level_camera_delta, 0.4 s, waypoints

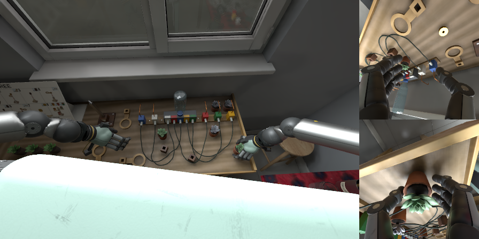R 328 760 229, -24 97 4, -20 -1 -98, 56, tips 0 -38 145, 23 36 147, 0 36 147, -23 35 147. L -282 616 247, 34 90 27, -74 8 67, 71, tips 0 45 145, 23 -43 147, 0 -44 146, -23 -43 147. Base. Camera 1556, 0 88 48, 100 0 0

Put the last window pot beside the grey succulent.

R500500500500502500477t500506500i500491500m500492500r500491500 L501500500500501501499t500500500i500500500m500500500r500500500 B500501500
